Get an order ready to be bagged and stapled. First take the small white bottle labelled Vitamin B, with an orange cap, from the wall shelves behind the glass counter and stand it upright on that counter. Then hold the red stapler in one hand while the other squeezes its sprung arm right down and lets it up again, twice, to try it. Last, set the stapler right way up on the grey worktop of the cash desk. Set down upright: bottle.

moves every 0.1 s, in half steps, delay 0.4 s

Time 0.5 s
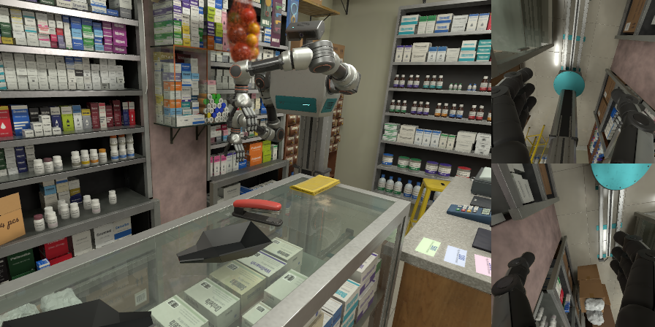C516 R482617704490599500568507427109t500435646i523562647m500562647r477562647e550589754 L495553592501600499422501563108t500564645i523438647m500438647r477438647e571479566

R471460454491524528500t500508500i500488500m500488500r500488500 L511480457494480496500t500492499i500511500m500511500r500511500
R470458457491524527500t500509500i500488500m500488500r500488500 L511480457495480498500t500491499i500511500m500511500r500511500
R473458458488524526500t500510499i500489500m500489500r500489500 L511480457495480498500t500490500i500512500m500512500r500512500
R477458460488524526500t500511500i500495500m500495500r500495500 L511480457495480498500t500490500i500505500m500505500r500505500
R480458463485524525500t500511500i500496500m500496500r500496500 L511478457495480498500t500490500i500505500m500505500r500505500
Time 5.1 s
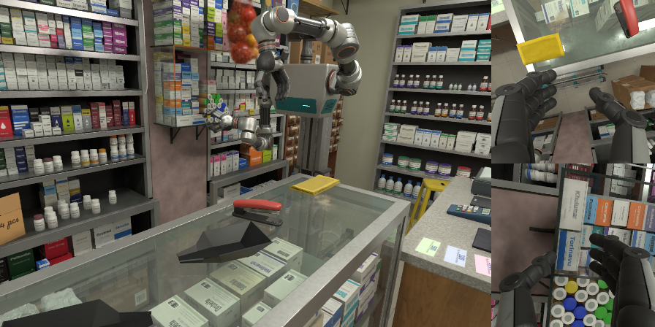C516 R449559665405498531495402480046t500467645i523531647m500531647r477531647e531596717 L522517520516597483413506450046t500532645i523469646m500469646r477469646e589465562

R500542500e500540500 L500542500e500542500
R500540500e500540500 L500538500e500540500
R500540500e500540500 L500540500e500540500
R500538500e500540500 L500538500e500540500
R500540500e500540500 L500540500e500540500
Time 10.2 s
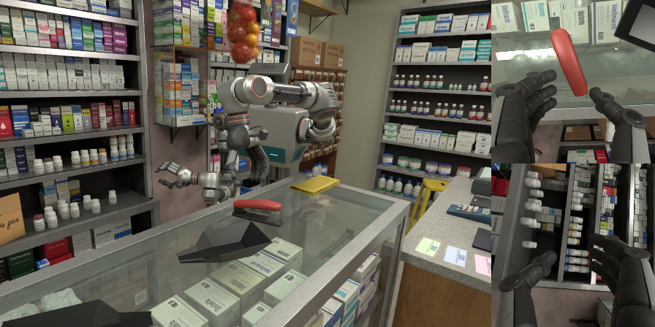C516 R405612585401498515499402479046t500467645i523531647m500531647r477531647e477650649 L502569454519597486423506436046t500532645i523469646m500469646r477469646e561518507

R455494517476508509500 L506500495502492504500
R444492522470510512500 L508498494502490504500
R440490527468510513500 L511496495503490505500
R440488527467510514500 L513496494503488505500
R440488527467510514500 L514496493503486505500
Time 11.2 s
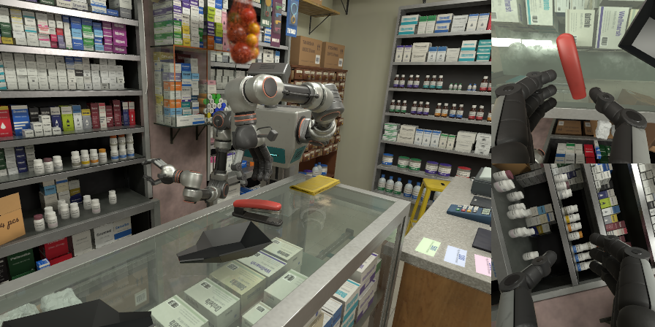C516 R386608593404491528513402515046t500467645i523531647m500531647r477531647e464649648 L506568452514599491432503427046t500532645i523469646m500469646r477469646e565519505

R444490527467510514500 L514496493503484507500
R444490527467510514500e460488486 L516498492503484507500
R446490526467510514500e460488486 L514498491503488507500
R448490525467510514500 L510498493503490505500
R449492524466510512500 L511498495502490504500
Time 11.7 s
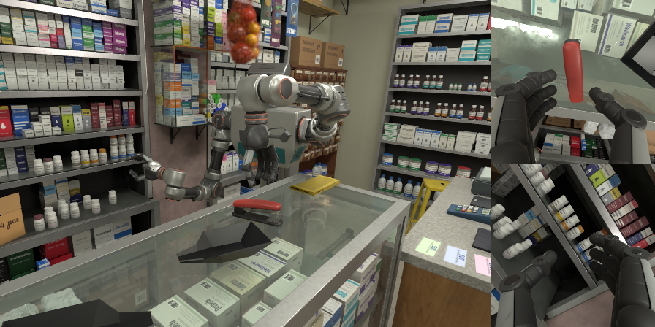C516 R369605601409490540528414543046t500467645i523531647m500531647r477531647e454647644 L510567450508600496443501418046t500532645i523469646m500469646r477469646e569520504

R451492523467510514500 L511498495502490504500
R453492522467510514500 L509498496502492504500
R454492524467508514500 L505498497502494504500
R458494524467508514500
R460496523467510514500
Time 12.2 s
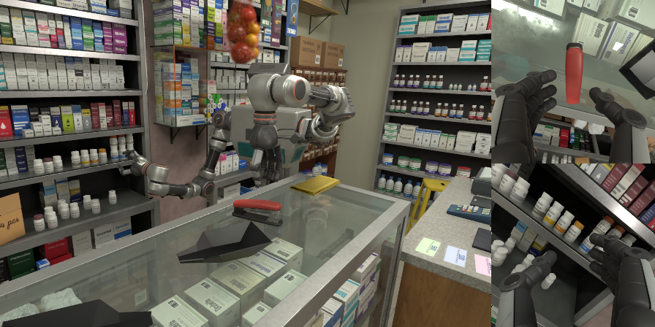C516 R354603608415494552544437564046t500467645i523531647m500531647r477531647e444644639 L513566448503600499453500412046t500532645i523469646m500469646r477469646e573521503

R462496523467510514500 L500500500
R466496521467510514500
R469498519468510511500
R474498519469508510500
R481498516476506509500
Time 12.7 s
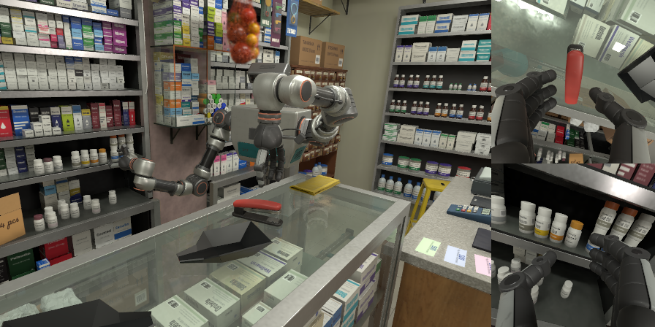C516 R342601615421501561557467575046t500467645i523531647m500531647r477531647e437640634 L514566448500600500457500410046t500532645i523469646m500469646r477469646e575521503

R485500511482506509500
R492500506
hold
hold
R487512515509498491500 L480504510
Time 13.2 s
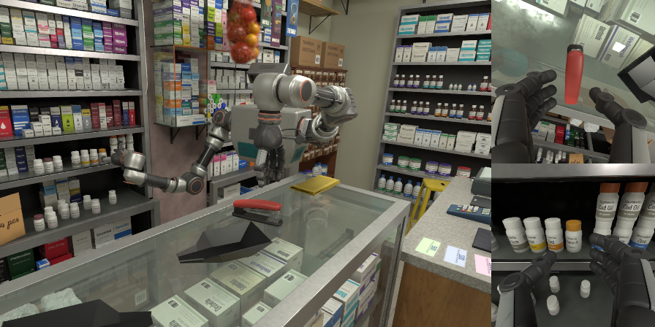C516 R334601620425511566566495575046t500467645i523531647m500531647r477531647e432636629 L514566448500600500457500410046t500532645i523469646m500469646r477469646e575521503

R473524531518498482500 L459508520
R467524533520500482500 L442514528
R471516527516500483500 L437520530
R477506522510500489500 L442534528
R483500519506498495500 L451546523
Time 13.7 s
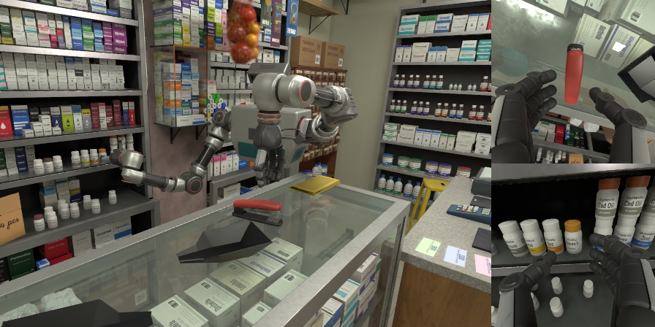C516 R332601622426512566566496575046t500467645i523531647m500531647r477531647e431635629 L513566448500600500457500410046t500532645i523469646m500469646r477469646e574522503

R484498517e486498518 L469554515
R484500517 L486556507
R484500517 L495550503
R485500514498502501500i500499500m500499500r500499500 L498542501
R490494507491502509500t500504499i500498499m500498499r500498499 L500534500
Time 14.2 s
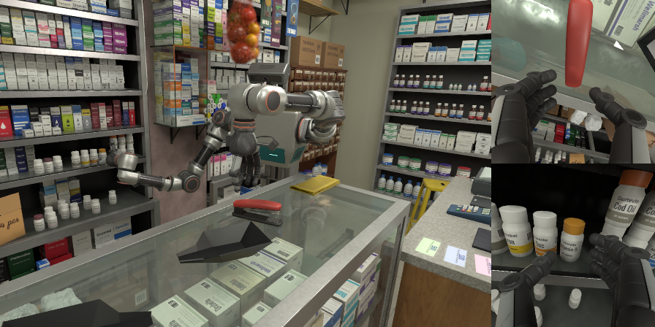C516 R325605629427512568565478573046t500467645i523531647m500531647r477531647e427635633 L498574456501600500457500410046t500532645i523469646m500469646r477469646e565524503

R496488500484502517500t500508498i500495499m500495499r500495499 L502526499
R497486499478504519500t500515496i500492498m500492498r500492498 L500522500
R497486499480504518500t500501500i500499500m500499500r500499500 L500518500
R497492499488502512500t500497502i500501501m500501501r500501501 L500510500
Rt500494502i500502501
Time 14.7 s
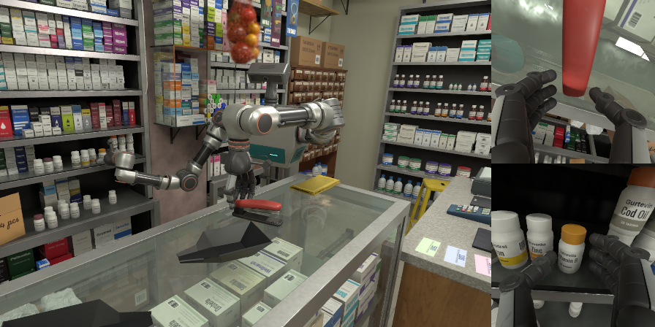C516 R320605633428512568566482573045t500468645i523530647m500530647r477530647e424634636 L495587457500600500457500410046t500532645i523469646m500469646r477469646e565530501

hold
Rt500502500i500497500m500497500r500497500 Lt500497500i500503500m500503500r500503500
Rt500504500i500495500m500495500r500495500 Lt500492500i500508500m500508500r500508500
Ri500495500m500495500r500495500 Lt500488500i500512500m500512500r500512500
Rt500504500i500495500m500495500r500495500 Lt500488500i500512500m500512500r500512500
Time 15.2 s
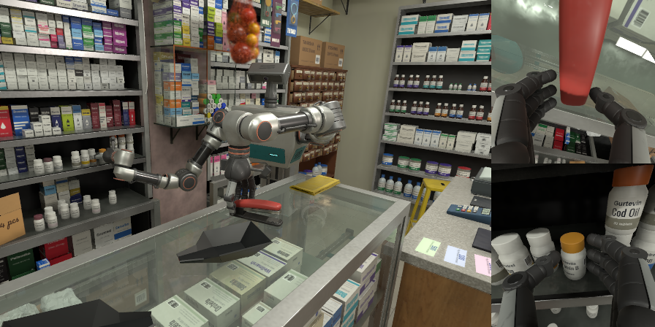C516 R320602633428512568568500573037t500472645i523528647m500528647r477527647e424633634 L496590456500600500457500410046t500532645i523469646m500469646r477469646e566531501

Rt500499500i500500499m500498500r500495500 Lt500488500i500512500m500512500r500512500
Rt500504499i500498499m500498499r500498499 Lt500498499i500500499m500500499r500500499
Rt500515495i500493498m500493498r500494498 Lt500489495i500503497m500504497r500501498
Rt500525491i500488497m500488497r500490497 Lt500480490i500508496m500509496r500505497
R502498499t500526489i500486496m500487496r500487496 Lt500476488i500512495m500513495r500509496
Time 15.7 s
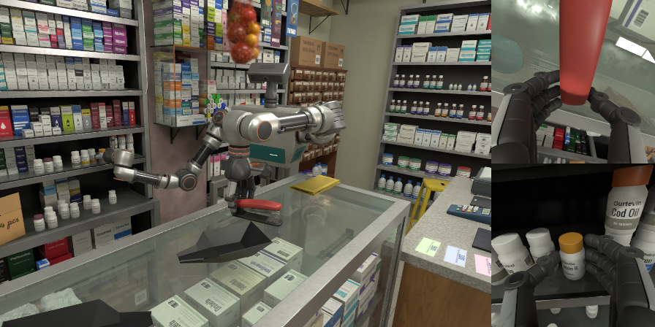C516 R320602633428512568568500573032t500474645i523524647m500523647r477523647e424633634 L496590456500600500457500410026t500523645i523479647m500479647r477479647e566531501

R508494494t500525490i500485496m500486496r500486496 L500496500t500479490i500513496m500515495
R515490486m500485495r500486495 L500492500t500479491i500515496m500518495r500506499
R523486478 L500490500i500516495m500519494r500503500
R529486468 L500488500t500481492
R539484457500496500500 L500484500e498486505
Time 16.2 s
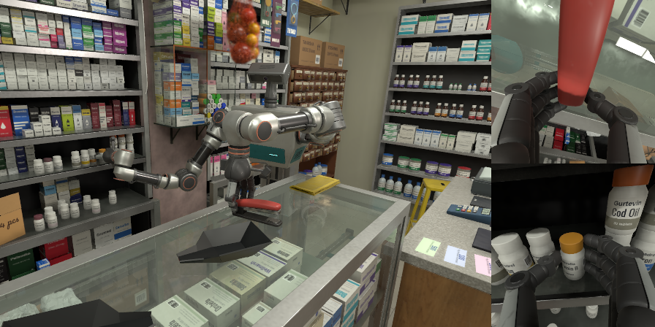C516 R320602633428512568568500573028t500476644i523523646m500522647r477522646e424633634 L495590456500600500457500410022t500518643i523479646m500478646r477487644e566531500

R548482448500490500500 L500480500
R557482437500480500500 L501478502
R558480432500472500500e540518492 L503476501
R556478427500470500500e539516493 L502472499
R552478424500470500500e537510485 L500468500
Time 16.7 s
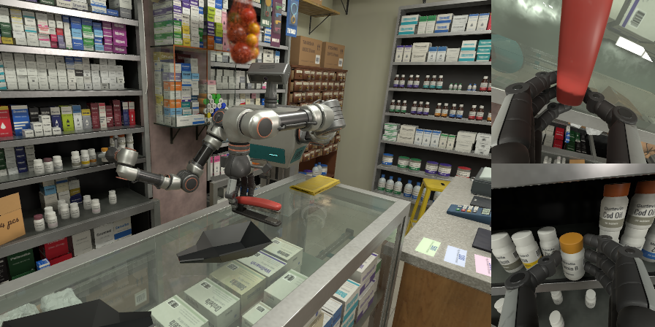C516 R327598625427512567567500574027t500477644i523523646m500522647r477521646e427633629 L495588456500600500457500410022t500517643i523479647m500477647r477493642e566530501

R550480423500472500500e535506481 L498470501
R546480425500476500500e530502479 L498474501
R537480434500480500500 L500476500
R528484447500484500500 L501480502
R515492471500490500500 L501488502
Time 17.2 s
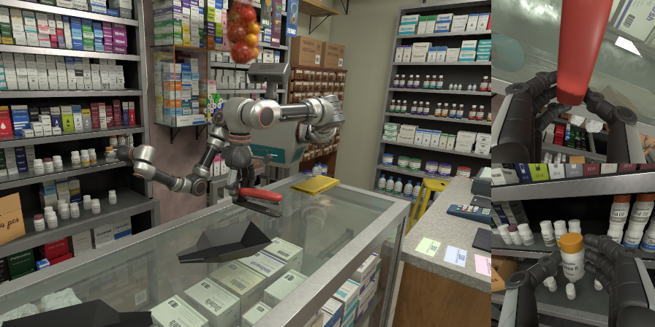C516 R342593606412512547547500588027t500477644i523522646m500522647r477521646e438637625 L496581456500600500457500410022t500517643i523479647m500477647r477493642e565527502

R505496491
hold
R498500501
hold
hold
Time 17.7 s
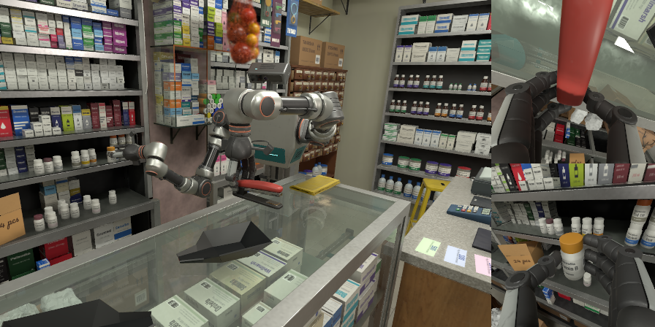C516 R351588590406513531531500595027t500477644i523522646m500522647r477521646e444637620 L496575456500600500457500410022t500517643i523479647m500477647r477493642e564524503

R523494474501488502500 L502496504499504498500
R547490444500476500500i500485495 L504496505499508498500
R560486431500468500500e534508493 L507494505500512500500
R567484423500464500500e534508493 L510494506500514500500
R568486421500464500500e535504490 L511494508498516501500
R568486419500464500500e535502490 L511492508498518501500
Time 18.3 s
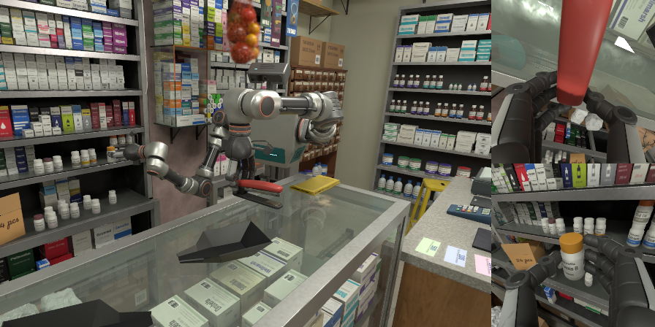C516 R353588587405512527527500596027t500477644i523522646m500522647r477521646e445637620 L495575457500600500456500410022t500517643i523479647m500477647r477493642e564524503

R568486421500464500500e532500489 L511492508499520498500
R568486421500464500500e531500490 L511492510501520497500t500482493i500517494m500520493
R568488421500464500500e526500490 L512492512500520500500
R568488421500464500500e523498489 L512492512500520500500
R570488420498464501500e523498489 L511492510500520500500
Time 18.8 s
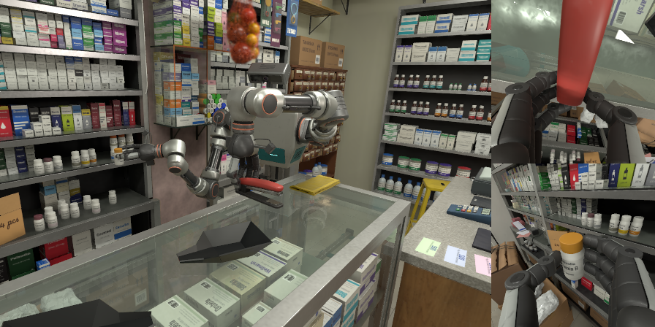C516 R371584565401512495495500600027t500477644i523522646m500522647r477521646e455639617 L498574458500600500444499417022t500517643i523479647m500477647r477493642e568523503

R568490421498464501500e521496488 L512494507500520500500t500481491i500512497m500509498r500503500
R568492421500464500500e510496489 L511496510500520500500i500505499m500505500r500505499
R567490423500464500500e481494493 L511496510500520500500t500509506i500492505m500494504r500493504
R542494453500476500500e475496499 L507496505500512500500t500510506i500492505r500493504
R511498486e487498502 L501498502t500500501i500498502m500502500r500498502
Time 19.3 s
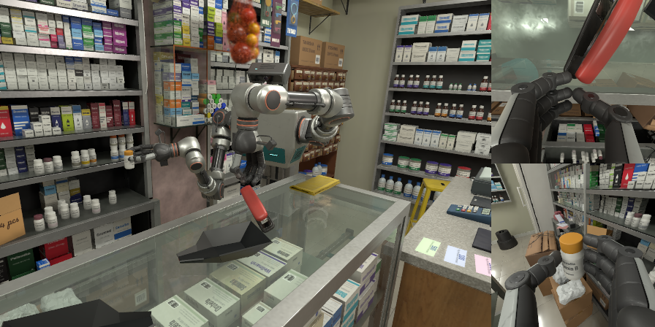C516 R391580543408512463462500593027t500477644i523522646m500522647r477521646e462638614 L501572461500600500429500430000t500506639i523492642m500492642r477493642e573521503

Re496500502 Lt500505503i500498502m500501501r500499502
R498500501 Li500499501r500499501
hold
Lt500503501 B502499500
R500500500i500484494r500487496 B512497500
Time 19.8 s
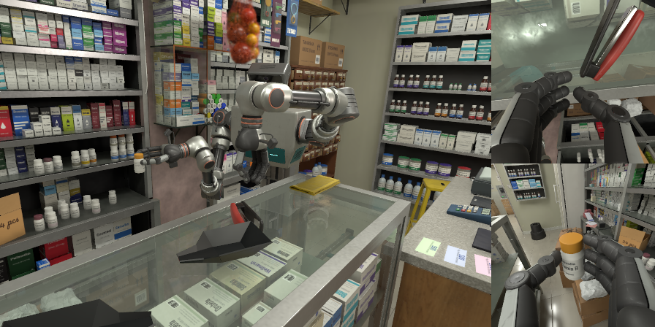C516 R404579527419512442442500581027t500477644i523522646m500522647r477521646e461637612 L503571463500600499420500440004t500509643i523490646m500487646r477489646e576521503

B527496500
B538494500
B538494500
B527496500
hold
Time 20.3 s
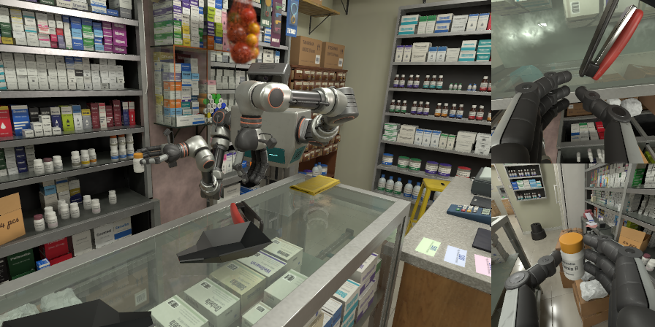C516 R404578527419511442442500581027t500477644i523522646m500522647r477521646e459637611 L503570463500600499420499440006t500513645i523489647m500488647r477489647e575521502

hold
hold
hold
hold
hold
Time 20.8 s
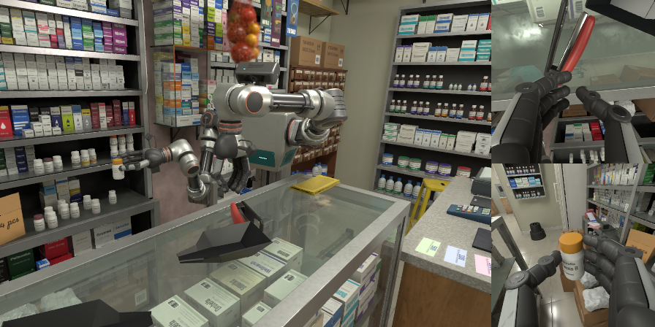C516 R391580512419513442442500581027t500476644i523522646m500522647r477521646e449637599 L490573448501600500420501440007t500513645i523489647m500488647r477488647e564521490

hold
hold
hold
hold
R516500468500488500500 L498502496500482500500t500504500i500496500m500497500r500496500
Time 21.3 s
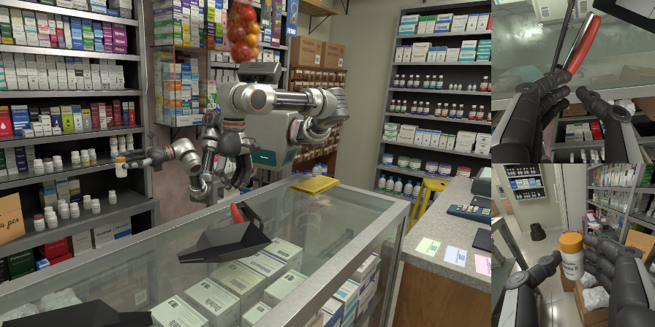C516 R393579514419512442442500581027t500476644i523522646m500522647r477521646e450637600 L492572450500600500420500440007t500513645i523489647m500488647r477488647e565521490

R534498442500476500500 L499500498500462500500t500509500i500491500m500491500r500491500
R550494427500470500500e494488483 L501498502500446500500t500514500i500486500m500486500r500486500
R556492418500464500500e489486481 L501500502500432500500t500517500i500483500m500483500r500483500
R557494415500462500500e490484478 L500500500500420500500t500519500i500481500m500482500r500482500
R556496413500464500500e489482477 L499500498500414500500t500519500i500481500m500482500r500482500
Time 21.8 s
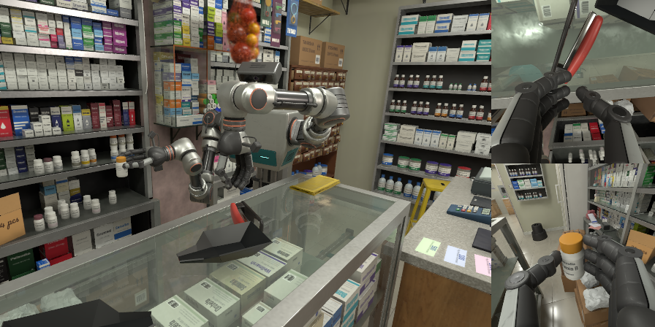C516 R394579512422512439439500579027t500476644i523522646m500522647r477521646e450637599 L492571451500600500424500435008t500514645i523488647m500488647r477488647e565521490

R557494415500464500500e485480474 L500500500500410500500
R561492415500462500500e483476473 L500500500500408500500
R561494415500462500500e480474472 L500500500500410500500
R560496416500462500500e479472470 L500500500500410500500
R562496417500462500500e476468469 L500500500500408500500m500499500r500499500
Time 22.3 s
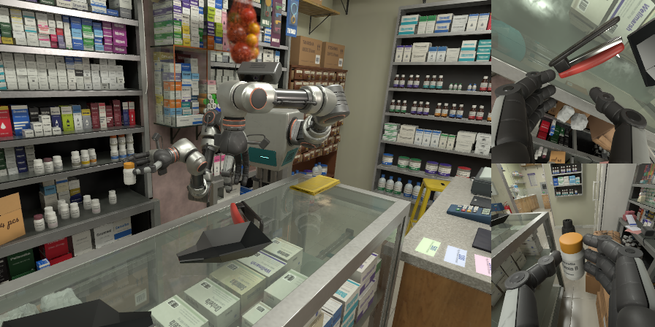C516 R409577490444512418417500556027t500476644i523522646m500522647r477521646e448632593 L492571451500600499480500402053t500536645i523464647m500465647r477465647e564519491

R562496417500462500500e474464468 L500500500500410500500e499502498
R561500420500462500500e471460467 L500500500500416500500
R562502421500462500500e468456466 L502502499500422500500
R560502422500460500500 L500500500500432500500
R559506425500460500500 L501498502500442500500
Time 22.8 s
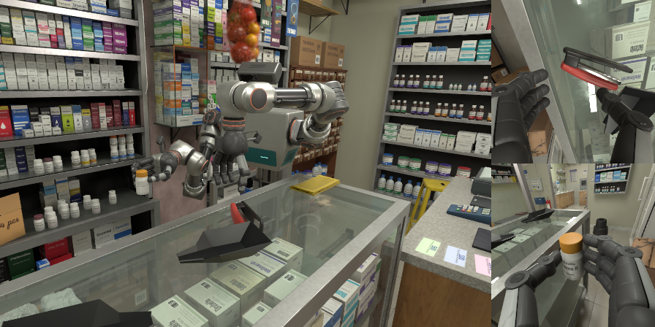C516 R427576466475512404403500525027t500476644i523522646m500522647r477521646e443625585 L492571451501600500563499422067t500543645i523457647m500458647r477458647e563517492

R559508429500462500500 L509500500501452497500
R557510433502464499500 L517500498501460497500
R548514444502468499500 L521500499500462496500
R538518455500476500500 L523500498500462496500
R523526474500488500500 L521500499500464496500
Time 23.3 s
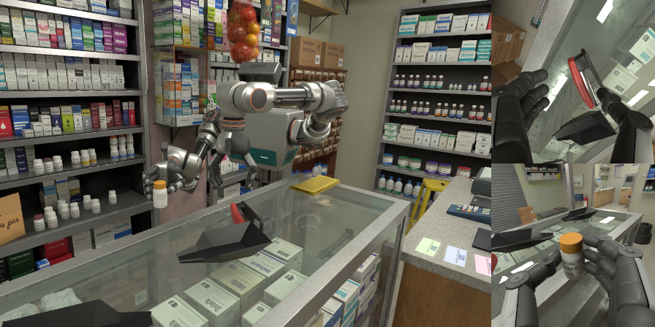C516 R445576444510512401401500490027t500476644i523522646m500522647r477521646e436612575 L492571451501600500598499481068t500544645i523457647m500458647r477458647e563516493

R512534488e498492496 L520500499500466496500
R505532496e497502504 L517500498500470496500
R500526500e500506504 L513500498501474497500
R500520500e502506504 L507500501
R500516500e501504502 L503500501500496500500
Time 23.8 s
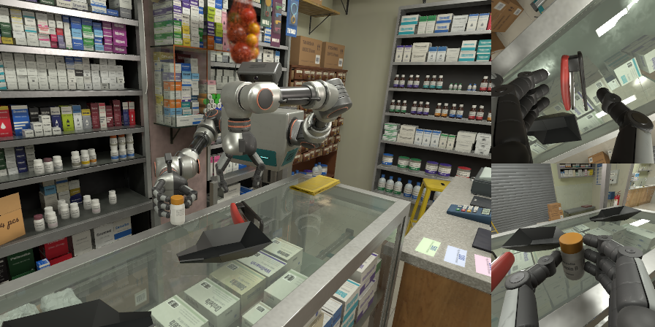C516 R457581431533512406406500466027t500477644i523522646m500522647r477521646e432598567 L497571450505600502598495518068t500544645i523457647m500458647r477458647e566515493

Rt500523491i500484494e501504502
hold
hold
hold
hold
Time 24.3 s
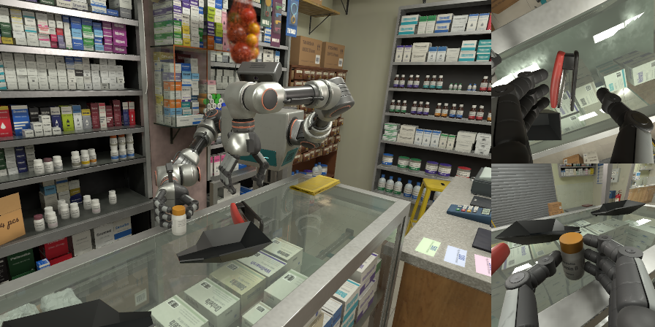C516 R458587430533512406406500466027t500477644i523522646m500522647r477521646e432599568 L500571450506600503593493536068t500544645i523457647m500458647r477458647e567514493

hold
Rt500514496i500495499m500488497r500495499
Rt500504502i500511504m500504502r500508503
Rt500477507i500548501m500528505r500547501
Rt500454503i500571487m500538503r500573487
Rt500451498i500564479m500542497r500567480
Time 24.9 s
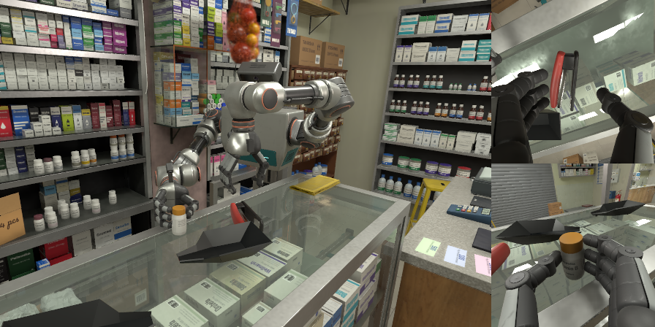C516 R458587430533512406406500466027t500477644i523522646m500522647r477521646e432599568 L500571450506600503593493536068t500544645i523457647m500458647r477458647e567514493

Rm500529495
Rr500514490
Ri500506495r500506495
Rt500496498
R494498512t500503499i500501499m500495499 L499506498501500497500
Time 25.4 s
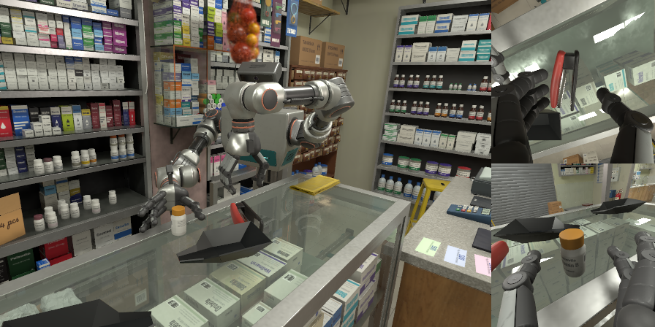C516 R458588430533512407406500466098t500442650i523587640m500558651r477587641e432599568 L500571450506600503593493536068t500544645i523457647m500458647r477458647e567514493

R485492534t500510499m500489499 L494514496502500495500
R474484557t500511499m500489499 L488524497503500492500
R464478573t500510499m500489499 L483534497503500488500
R459472577t500508500m500488500 L482542495504500485500
R458472575t500507500m500487500 L485548496506500484500e448540489
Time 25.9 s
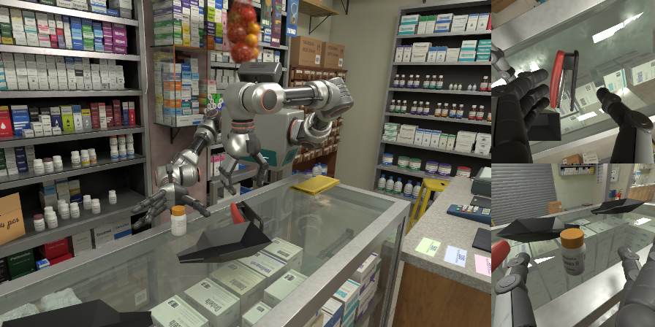C516 R458588431533512407406500466126t500427645i523603629m500572647r477603629e432600569 L500572450507600503593492536068t500544645i523457647m500458647r477458647e566514493

R462474565500498500500t500506500m500489500 L492548497507500483500e455544490
R469480550t500506499m500494500 L499542498506500484500
R478484533t500507499m500496500 L502532499503500488500
R492492515t500508500 L503524501502500490500
Rt500500501m500493500r500499501 L504516503
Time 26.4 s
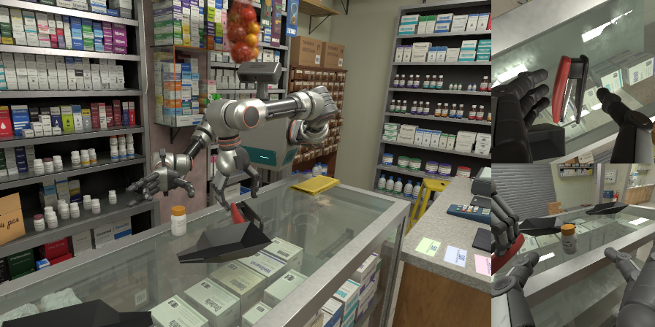C516 R447581452533512406406500467091t500442645i523602629m500550646r477603629e420610581 L497583449520598508591478535068t500544645i523457647m500458647r477458647e555521492

Rt500509501i500496504m500480499r500497503 L504508498501500497500
Rt500502500i500501500m500501500r500499500
Rm500503500r500500499
Rt500501499m500510500r500502498 Lt500495500i500505500m500505500r500505500
Lt500489500i500511500m500511500r500511500
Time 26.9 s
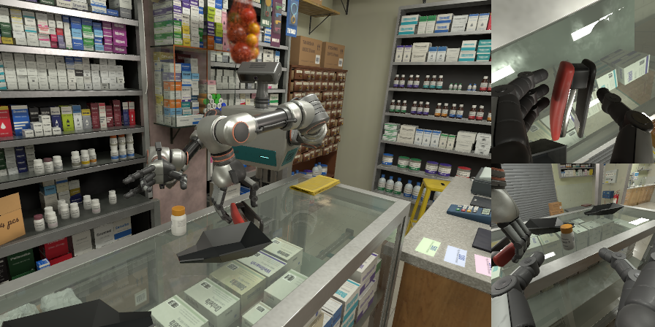C516 R443578457534512407406500466076t500448645i523602629m500542646r477603629e414611587 L497590449529595511589469535068t500544645i523457647m500458647r477458647e548527491

Lt500488500i500512500m500512500r500512500
Lt500488500i500512500m500512500r500499500
L501500502t500498500i500504500m500501500r500501500
Lt500490498i500502499m500505499r500507499
Lt500480494i500506498m500511497r500514498
